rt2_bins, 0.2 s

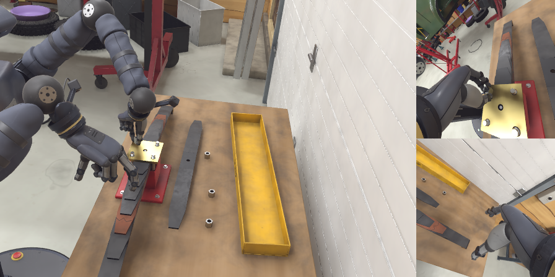R 491 -290 320, 0 0 -100, 100 0 0, 96, tips 15 -12 123, 23 106 124, 6 106 125, -10 40 66, -21 39 60. L 453 143 146, 0 0 -100, 50 -87 0, 11, tips 15 -34 124, 24 -62 125, 5 -59 124, -10 -43 56, -22 -42 51. Base. Camera 731 -985 892, -4 85 -53, 99 10 8

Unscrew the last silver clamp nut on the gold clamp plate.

0 128 128 128 128 128 128 0 128 128 128 128 128 128 128 128 128 128 128 128 128 128 128 127 128 129 128 128 108 216 128 133 129 129 125 129 128 125 129 128 128 128 128 128 128 128 128 128
